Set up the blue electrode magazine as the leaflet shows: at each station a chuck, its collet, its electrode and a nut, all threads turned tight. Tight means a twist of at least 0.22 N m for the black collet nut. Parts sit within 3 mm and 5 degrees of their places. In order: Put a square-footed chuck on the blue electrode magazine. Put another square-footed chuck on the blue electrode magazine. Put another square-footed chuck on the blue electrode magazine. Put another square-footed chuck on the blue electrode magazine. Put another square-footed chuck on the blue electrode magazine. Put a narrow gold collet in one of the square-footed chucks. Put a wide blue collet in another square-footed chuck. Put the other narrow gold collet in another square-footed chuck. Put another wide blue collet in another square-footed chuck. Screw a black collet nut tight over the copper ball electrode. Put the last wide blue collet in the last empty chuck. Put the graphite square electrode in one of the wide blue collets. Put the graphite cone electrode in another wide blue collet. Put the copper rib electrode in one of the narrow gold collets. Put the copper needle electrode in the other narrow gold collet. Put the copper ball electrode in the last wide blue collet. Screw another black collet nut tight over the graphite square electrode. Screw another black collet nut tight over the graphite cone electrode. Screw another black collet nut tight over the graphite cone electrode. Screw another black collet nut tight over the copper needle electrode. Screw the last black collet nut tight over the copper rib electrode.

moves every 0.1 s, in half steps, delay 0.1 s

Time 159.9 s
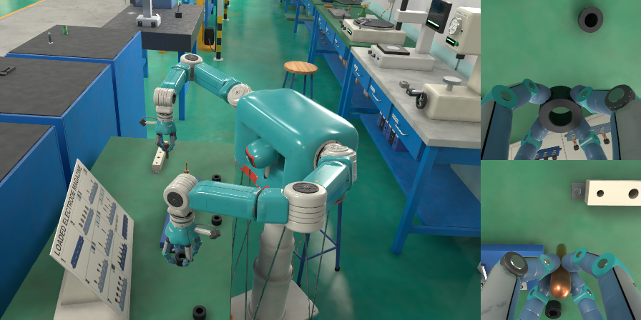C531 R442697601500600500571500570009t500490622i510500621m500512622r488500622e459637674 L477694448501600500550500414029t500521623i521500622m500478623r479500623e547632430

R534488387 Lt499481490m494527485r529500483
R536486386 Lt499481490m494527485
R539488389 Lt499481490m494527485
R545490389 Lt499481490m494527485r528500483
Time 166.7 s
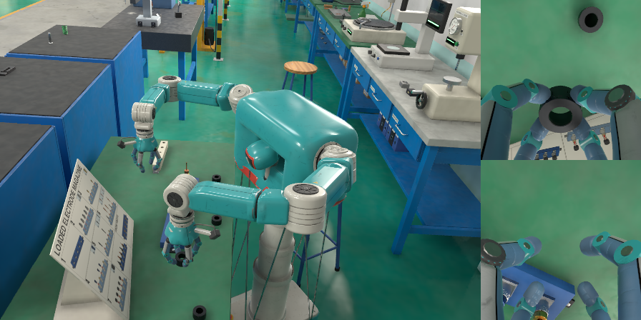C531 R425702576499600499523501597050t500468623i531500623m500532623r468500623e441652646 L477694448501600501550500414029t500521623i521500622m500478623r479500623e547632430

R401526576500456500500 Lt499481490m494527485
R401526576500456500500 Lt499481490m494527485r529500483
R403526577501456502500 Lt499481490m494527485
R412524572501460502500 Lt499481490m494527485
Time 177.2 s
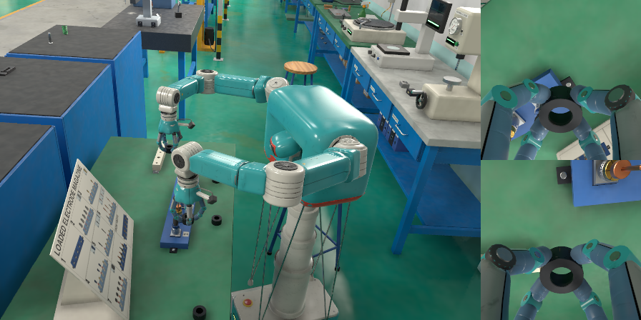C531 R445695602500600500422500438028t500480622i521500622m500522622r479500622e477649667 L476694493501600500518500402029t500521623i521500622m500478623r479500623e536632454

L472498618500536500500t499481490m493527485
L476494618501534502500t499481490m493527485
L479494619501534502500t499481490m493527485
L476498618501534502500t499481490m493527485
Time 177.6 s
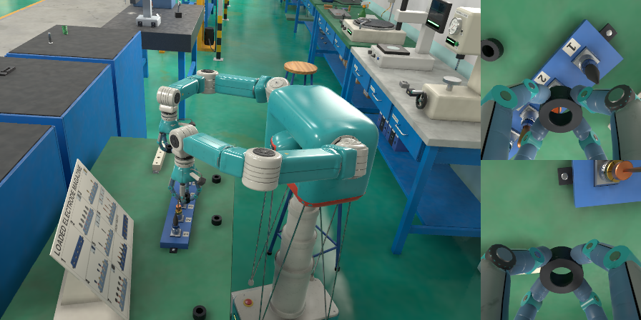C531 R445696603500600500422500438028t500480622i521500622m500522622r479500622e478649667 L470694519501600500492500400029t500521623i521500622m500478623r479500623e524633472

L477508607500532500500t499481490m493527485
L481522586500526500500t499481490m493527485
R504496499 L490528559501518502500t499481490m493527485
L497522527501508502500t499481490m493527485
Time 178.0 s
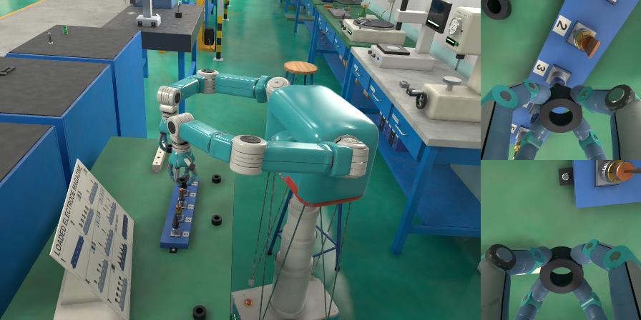C531 R446696603500600500422500438028t500480622i521500622m500522622r479500622e478649667 L465696542501600500469500405029t500521623i521500622m500478623r479500623e517636492

L500510506t499481490m493527485
L502502499t499481490m493527485
L502498499t499481490m493527485
Lt499481490m493527485
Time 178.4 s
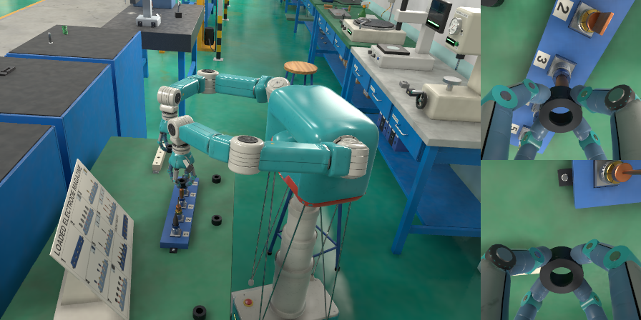C531 R446696602500600500422500438028t500480622i521500622m500522622r479500622e478649667 L465700546501600500465500406029t500521623i521500622m500478623r479500623e516638495

Lt499481490m493527485
L502498499t499481490m493527485
L500504500t499481490m493527485
L500514500t499481490m493527485
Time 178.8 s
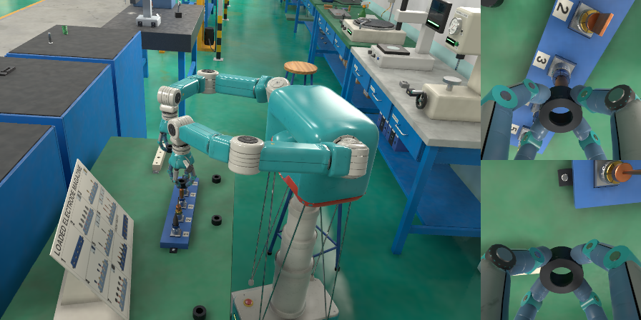C531 R446696602500600500422500438028t500480622i521500622m500522622r479500622e478649667 L465700546501600500465500406029t500521623i521500622m500478623r479500623e516638495

L503530501t499481490m493527485
L503532501t499481490m493527485
L503518501t499481490m493527485
Lt499481490m493527485
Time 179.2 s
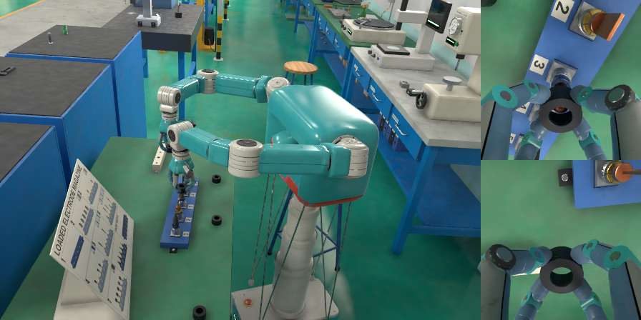C531 R446696602500600500422500438028t500480622i521500622m500522622r479500622e478649667 L464706545501600500465500406029t500521623i521500622m500478623r479500623e516641495

Lt499481490m493527485
Lt499481490m493527485
L502498499t499481490m493527485
L502502499t499481490m493527485
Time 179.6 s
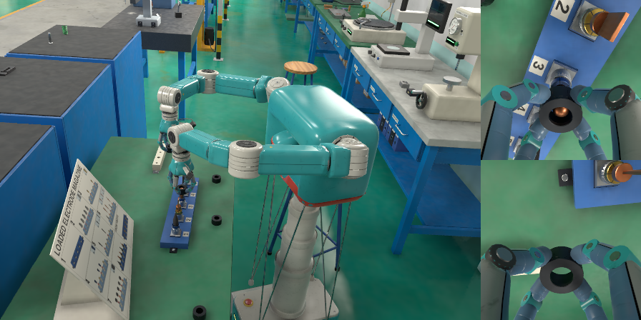C531 R446696603500600500422500438028t500480622i521500622m500522622r479500622e478649667 L464706546501600500465500406029t500521623i521500622m500478623r479500623e516642496

L502506499t499481490m493527485
L502508499t499481490m493527485
L503508501t499481490m493527485
L503508501t499481490m493527485
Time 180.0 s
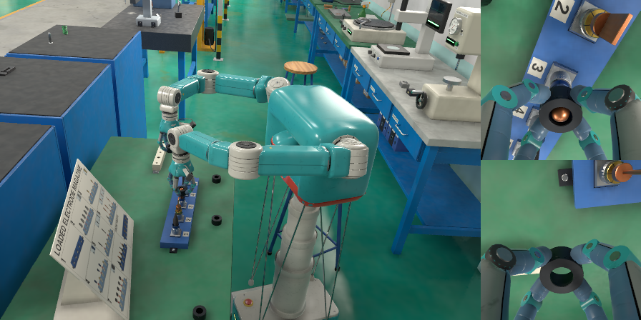C531 R446696603500600500422500438028t500480622i521500622m500522622r479500622e478649667 L464708545501600500465500406029t500521623i521500622m500478623r479500623e516643495

L503508501t499481490m493527485
L502508499t499481490m493527485
L502508499t499481490m493527485
L502508499t499481490m493527485
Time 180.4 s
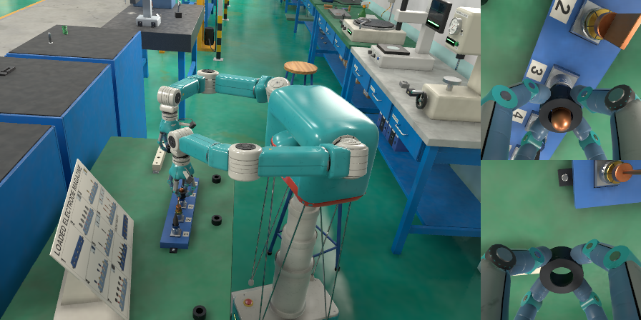C531 R446696603500600500422500438028t500480622i521500622m500522622r479500622e478649667 L465711545501600500465500406029t500521623i521500622m500478623r479500623e516644496

L503506501t499481490m493527485
L503506501t499481490m493527485
L503508501t499481490m493527485
L502510499t499481490m493527485
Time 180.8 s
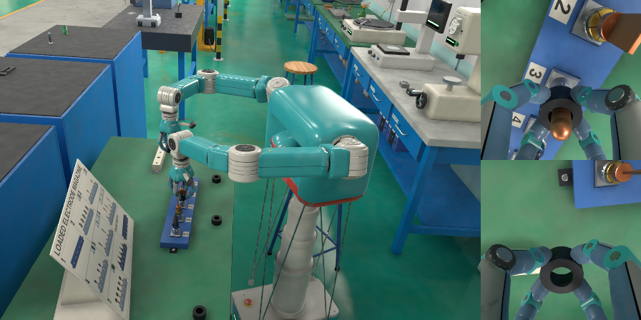C531 R446696603500600500422500438028t500480622i521500622m500522622r479500622e478649667 L465713545501600500465500406029t500521623i521500622m500478623r479500623e516645496

L502508499t499481490m493527485
L503508501t499481490m493527485
L503506501t499481490m493527485
Lt499481490m493527485
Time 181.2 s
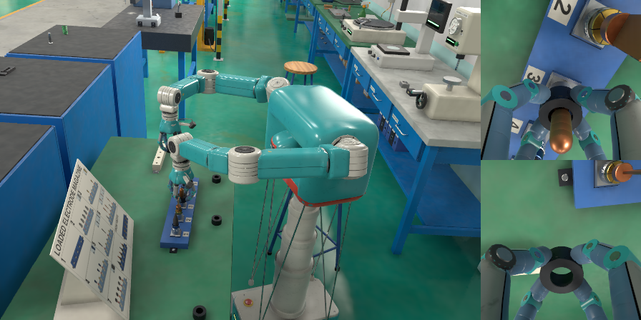C531 R446696603500600500422500438028t500480622i521500622m500522622r479500622e478649667 L465715545501600500465500406029t500521623i521500622m500478623r479500623e516647496

L503496501t499481490i477500488m493527485
Rt500526483r534499477 Lt499481490m493527485
Lt499481490m493527485
Lt499481490m493527485r529500483
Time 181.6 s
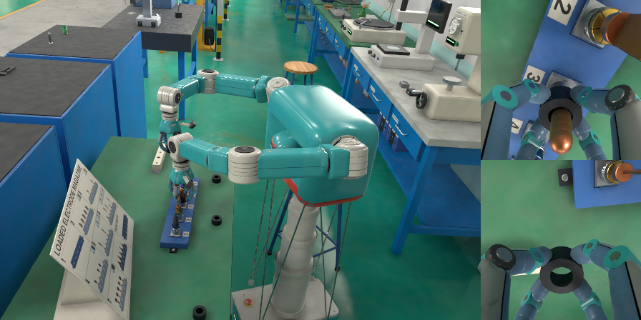C531 R446696603500600500422500438028t500480622i521500622m500522622r479500622e478649667 L465715545501600500465500406029t500521623i521500622m500478623r479500623e516647496

Lt499481490m493527485r528500484
Lt499481490m493527485
L503498501500526500500t499481490m493527485
L503498501500570500500t499481490m493527485
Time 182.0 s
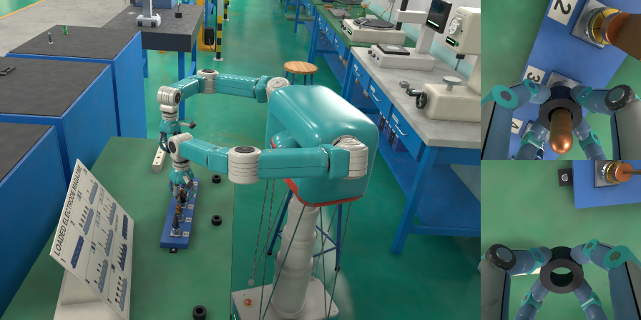C531 R446696603500600500422500438028t500480622i521500622m500522622r479500622e478649667 L465715545500600500465500406029t500521623i521500622m500478623r479500623e516647496

L503500501498600501500t499481490m493527485
L503500501498610501500t499481490m493527485
L503500501498612501500t499481490m493527485
L504500500500612500500t499481490m493527485
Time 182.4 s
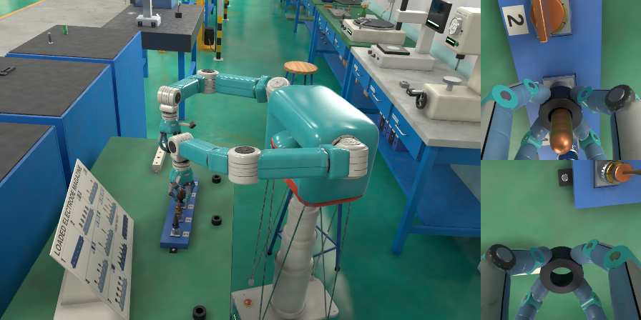C531 R446696603500600500422500438028t500480622i521500622m500522622r479500622e478649667 L465715545500600499416500446029t500521623i521500622m500478623r479500623e516647496

L504500500500612500500t499481490m493527485
L504500500498612501500t499481490m493527485
L504500500498612501500t499481490m493527485
L504500499498612501500t499481490m493527485r529500483
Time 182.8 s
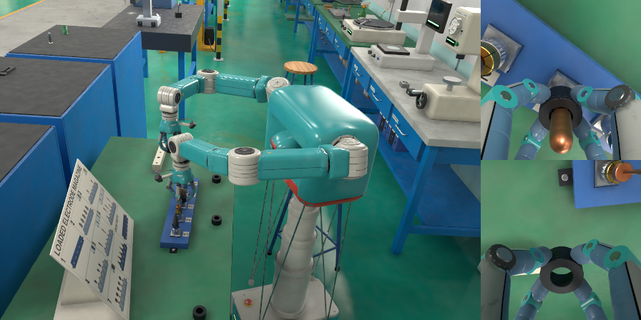C531 R446696603500600500422500438028t500480622i521500622m500522622r479500622e478649667 L465715546500600500403500526029t500521623i521500622m500478623r479500623e516648496

L504500499498612501500t499481490i477500487m493527485
L504500499498612501500t499481490m493527485
L504500499498612501500t499481490m493527485
L504500499498612501500t499481490m493527485
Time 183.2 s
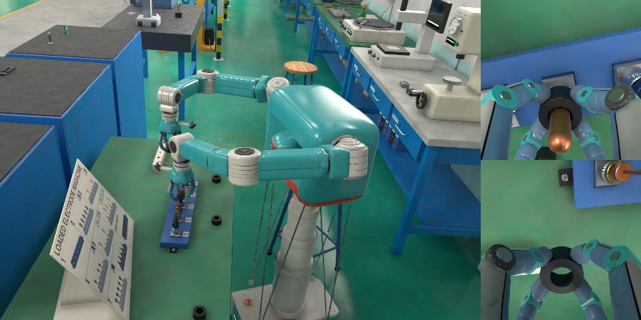C531 R446696603500600500422500438028t500480622i521500622m500522622r479500622e478649667 L465715546499600500454500589029t500521623i521500622m500478623r479500623e516648496

L503500497500612500500t499481490m493527485
L503500497500612500500t499481490m493527485
L503500497498612501500t499481490m493527485
L501500497498612501500t499481490m493527485
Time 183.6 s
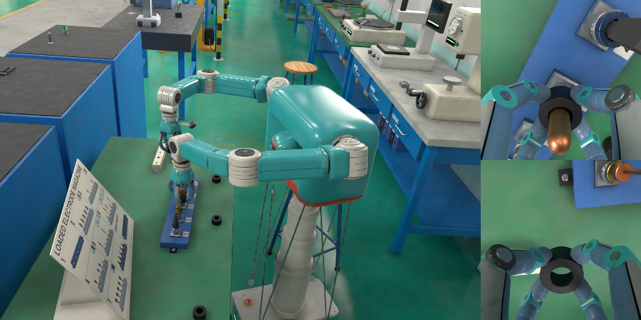C531 R446696603500600500422500438028t500480622i521500622m500522622r479500622e478649667 L465715546500600501536500593029t500521623i521500622m500478623r479500623e516648495

L501500497498610501500t499481490m493527485
L501500497500610500500t499481490m493527485
L501500497500612500500t499481490m493527485
L501500497501612502500t499481490m493527485
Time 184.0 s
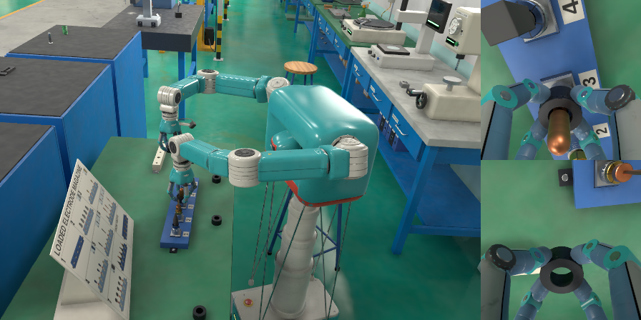C531 R446696603500600500422500438028t500480622i521500622m500522622r479500622e478649667 L465716546500600501593500537029t500521623i521500622m500478623r479500623e516649495

L501500497499612503500t499481490m493527485
L501500497498612501500t499481490m493527485
L502500499500586500500t499481490m493527485
L502498499500542500500t499481490m493527485
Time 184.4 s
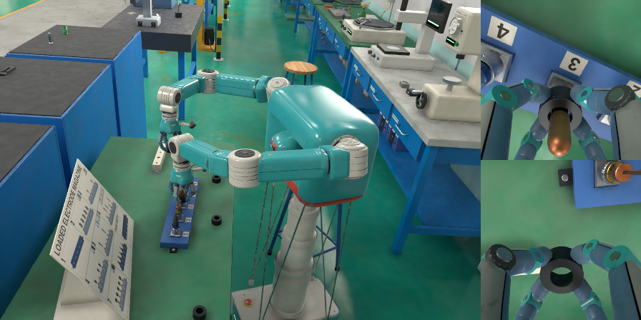C531 R446696603500600500422500438028t500480622i521500622m500522622r479500622e478649667 L465716545500600500590500456029t500520623i521500622m500478623r479500623e516649495

Lt499481490m493527485r528500484
Lt499480490m493527485
Lt499480490m493527485r529500483
L502500499t499490496i487500495m497515494r516500493
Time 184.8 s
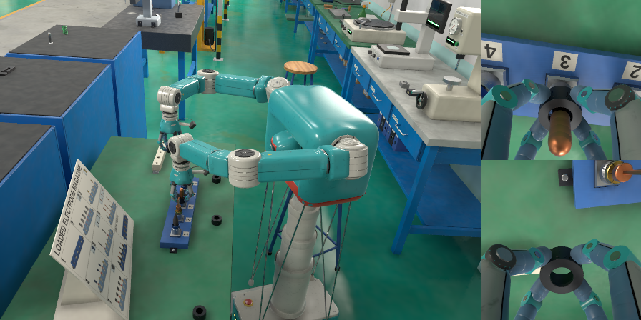C531 R446696603500600500422500438028t500480622i521500622m500522622r479500622e478649667 L465716545501600500580500440029t500520623i521500622m500478623r479500623e516649495

Lt500501500i499500500m500501500r501500500
Lt500502500i501500500m500499500r499500500
Ri465499476m500464474 Lt500503500i502500500m500498500r498500500
L502500499500474500500t500503500i503500500m500497500r497500500
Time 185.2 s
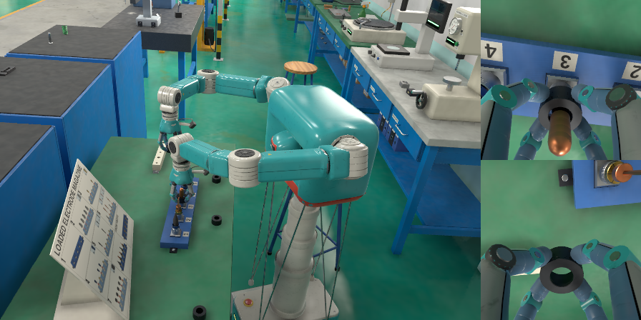C531 R446696603500600500422500438028t500480622i521500622m500522622r479500622e478649667 L465716545500600500580500440033t500522623i523500623m500476623r477500623e516649495

L502498499502432499500t500507500i507500500m500494500r493500500
L500496500502402499500i507500500m500494500
L500496500500390500500i504500500m500496500
L503496501500388500500
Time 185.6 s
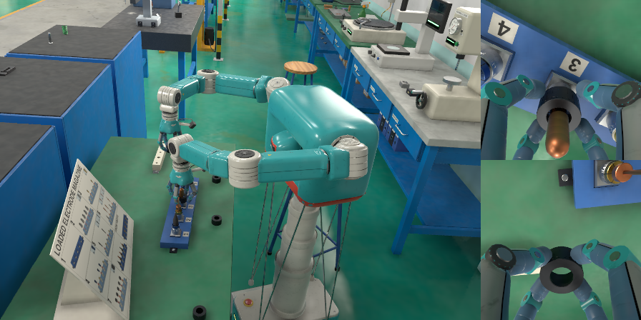C531 R446696603500600500422500438028t500480622i521500622m500522622r479500622e478649667 L465716545501600501598500479044t500528623i528500623m500472623r472500623e516649495

L503496501500388500500
L502496499500388500500
L503496501500388500500
L503498501502388499500
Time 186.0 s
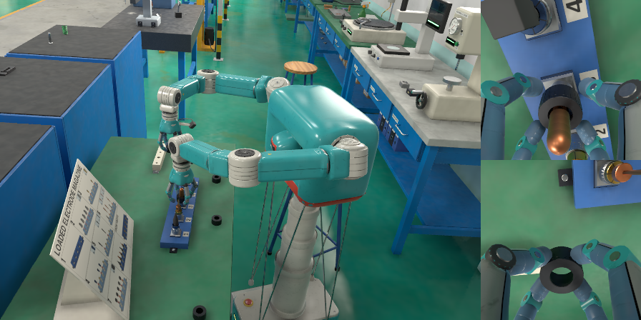C531 R446696603500600500422500438028t500480622i521500622m500522622r479500622e478649667 L465716545500600500581500558047t500530623i530500623m500470623r470500623e516649495

L502498499502390499500
L502498499500390500500
L500496500500388500500
L501496502500388500500
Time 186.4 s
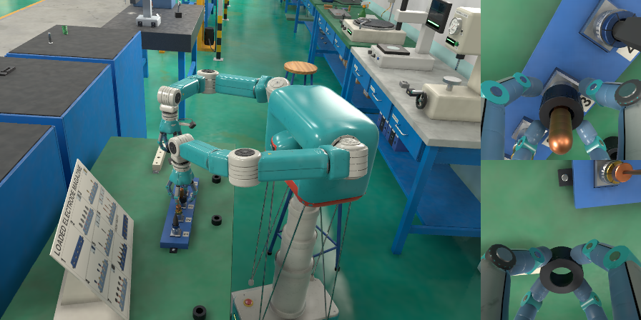C531 R446696602500600500422500438028t500480622i521500622m500522622r479500622e478649667 L465716545500600500512500599047t500530623i530500623m500470623r470500623e516648495

L503496501500388500500
L503496501500388500500
L503496501500388500500
L503498501500388500500
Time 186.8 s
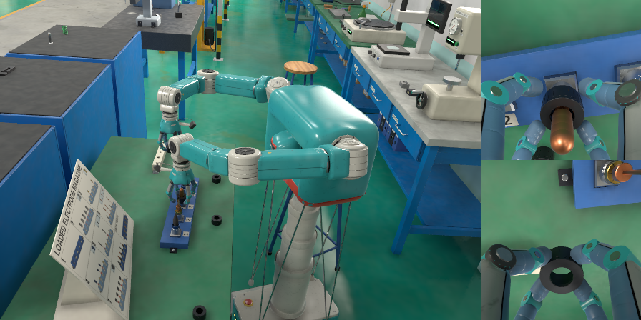C531 R446696603500600500422500438028t500480622i521500622m500522622r479500622e478649667 L465716545500600499434500575047t500530623i530500623m500470623r470500623e516648496

L503498501502388499500
L502496499502388499500
L502496499500390500500
L501496502500390500500
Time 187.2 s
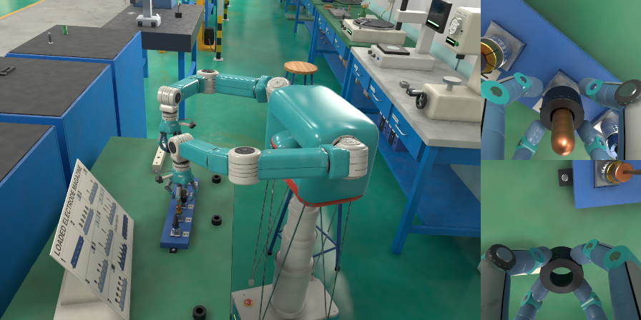C531 R446696603500600500422500438028t500480622i521500622m500522622r479500622e478649667 L465716545501600500400501502047t500530623i530500623m500470623r470500623e516647496

L501496502500388500500
L502496499500388500500
L503498501500388500500
L503498501502388499500
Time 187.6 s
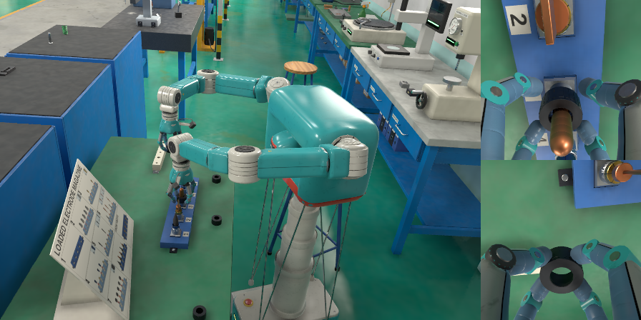C531 R446696603500600500422500438028t500480622i521500622m500522622r479500622e478649667 L465716545501600499431500427047t500530623i530500623m500470623r470500623e516646496

L503498501502388499500
L502496499500388500500
L502496499500390500500e502504495
L502496499502414499500
